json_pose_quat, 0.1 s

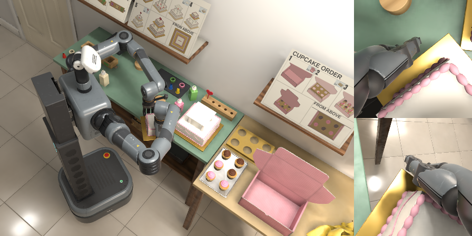R 355 -249 112, 19 43 -88, -36 -81 -47, 0, tips 67 95 79, 27 81 105, 6 85 111, -16 79 106. L 341 -162 121, -26 -60 -76, -31 -70 65, 0, tips 67 -95 79, 27 -81 105, 6 -85 111, -16 -79 105. Base. Camera -226 -1044 1632, 38 45 -81, 84 -53 10
{"right": {"position": [0.355, -0.249, 0.112], "rotation": [0.236, -0.950, 0.200, -0.050], "gripper": 0.000, "thumb": [0.067, 0.095, 0.079], "index": [0.027, 0.081, 0.105], "middle": [0.006, 0.085, 0.111], "ring": [-0.016, 0.079, 0.106]}, "left": {"position": [0.341, -0.162, 0.121], "rotation": [0.339, 0.918, -0.193, -0.068], "gripper": 0.000, "thumb": [0.067, -0.095, 0.079], "index": [0.027, -0.081, 0.105], "middle": [0.006, -0.085, 0.111], "ring": [-0.016, -0.079, 0.105]}, "base": [0.000, 0.000, 0.000]}

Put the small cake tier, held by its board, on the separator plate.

{"right": {"rotation": [0.235, -0.950, 0.200, -0.050], "thumb": [0.066, 0.095, 0.079], "index": [0.027, 0.080, 0.105], "ring": [-0.016, 0.079, 0.105]}, "left": {"position": [0.341, -0.161, 0.121], "rotation": [0.338, 0.919, -0.193, -0.068], "thumb": [0.067, -0.096, 0.079], "index": [0.027, -0.080, 0.105], "ring": [-0.016, -0.079, 0.106]}, "base": [0.000, 0.000, -0.021]}
